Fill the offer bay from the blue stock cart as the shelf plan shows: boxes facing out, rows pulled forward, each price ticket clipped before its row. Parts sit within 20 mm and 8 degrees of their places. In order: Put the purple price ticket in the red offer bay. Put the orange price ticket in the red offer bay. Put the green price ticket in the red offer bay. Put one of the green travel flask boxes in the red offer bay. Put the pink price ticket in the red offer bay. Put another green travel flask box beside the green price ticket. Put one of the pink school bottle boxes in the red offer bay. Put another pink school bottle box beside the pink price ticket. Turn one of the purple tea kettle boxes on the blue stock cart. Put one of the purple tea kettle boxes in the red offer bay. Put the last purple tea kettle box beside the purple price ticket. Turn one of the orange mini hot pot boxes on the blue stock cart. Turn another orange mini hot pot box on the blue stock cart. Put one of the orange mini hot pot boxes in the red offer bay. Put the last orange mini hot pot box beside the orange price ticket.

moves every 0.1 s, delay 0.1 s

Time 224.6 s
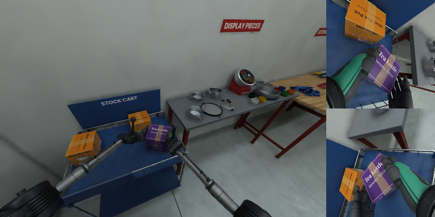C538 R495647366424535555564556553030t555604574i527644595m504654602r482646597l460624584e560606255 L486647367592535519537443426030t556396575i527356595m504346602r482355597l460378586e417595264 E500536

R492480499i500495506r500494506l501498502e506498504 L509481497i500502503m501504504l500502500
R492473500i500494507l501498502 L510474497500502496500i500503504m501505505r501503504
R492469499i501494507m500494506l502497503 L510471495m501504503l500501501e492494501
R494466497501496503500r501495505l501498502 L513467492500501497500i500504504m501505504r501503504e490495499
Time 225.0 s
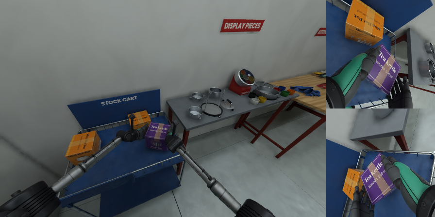C538 R496641365424535555564557552028t555604574i526643597m503652603r481644599l460622586e562606256 L486640367592535520537443427030t556396575i527356596m504346602r482355597l460378584e416595264 E500536

R497461494501495504500i501494507 L516462489500500497500m501503502
R502458490501493504500i501495506r502496504 L520459484499499496500m501504502
R505455486502492504500i501496505m501496504l501500500e527495499 L523456480499498496500m501502500r501503503l501502502
R509456481502491503500i501497503m501497503r501497503e532493498 L526457475500497496500m501501499r501503503
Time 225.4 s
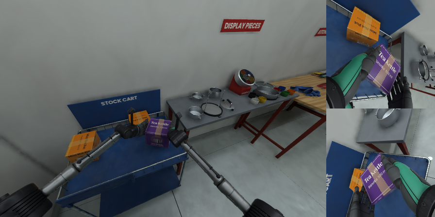C538 R498626362422535552562557554027t555604574i526642599m504651604r482643599l461621587e568605255 L489626364591535524541443429031t556396575i527355595m504345601r482354596l460377583e412593262 E500536

R512459478501490503500r501497503l501500499 L529459472501497496500m501502500
R516464474501490504500l500500499 L531464468500496496500i500505506m501499498r501504505l500502504
R518468471501490504500i501498502m500498502r501498503l500500499 L533468466500495496500m500503503r501505506
R520474468501489503500l499500498 L535474463500495496500m500503504
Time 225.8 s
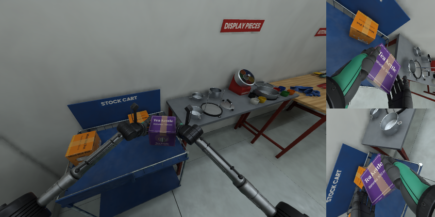C538 R506612353418535545556557560028t555604574i527642599m504651604r483643599l461622587e581602253 L497612354588535532547443433032t556396575i527354594m505345598r482353595l460376583e412596257 E500536

R522479466500489503500i501499502r501498502l499501497 L536479461501495497500i500507508m500504505
R524485464501489503500i500499502r501498502l499501497e546479475 L538484460501494497500i500507509r501506507l501504505e524516486
R526490464501489503500i500498502m501498503r501498501l499501496 L539488460501494496500m499503505e527516486
R529493465500489503500i500495505r501498502l499502496 L541491461501494496500e531515486
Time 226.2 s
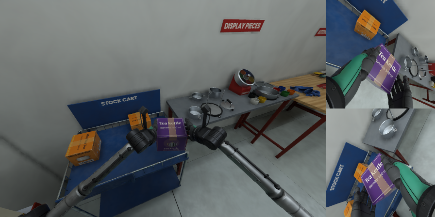C538 R517605340413535535549557566029t555604574i527644597m504653602r482645598l460624584e597596245 L509606340584535541554443438030t556396575i527355596m505347600r482354597l460377585e420602252 E500536

R529495468500489503500i500497503m501497503l499502495 L540492465501494496500i500510510m499500501e535514487
R525494475500489503500i499494506m501498503r500497504l500500499 L537491473501494496500i500507507m500502503r501504504e533510491
R518495483500491503500i499494506l500499502 L530492482501496497500i501510509m500504504
R507495491i500498501l501496506 L519493492501499497500i501507506m500503504
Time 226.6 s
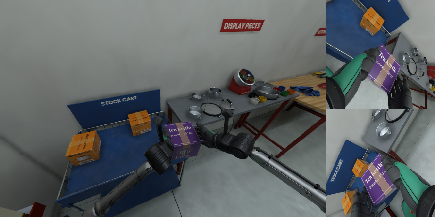C538 R529603330410534525541557571029t555604574i527643597m505653602r483645597l460625580e614582235 L521604328579534550560443444030t556396575i526356597m504347602r482356598l460378587e433608248 E500536

R498498495m500495505 L510496498i502506506l500501501
R493498497500496502500i500498500m500494506l500499501 L505497500r502503503
Rm500495505l500499501 Li502506507
Ri500495503m500498502 Li502506507l500501500
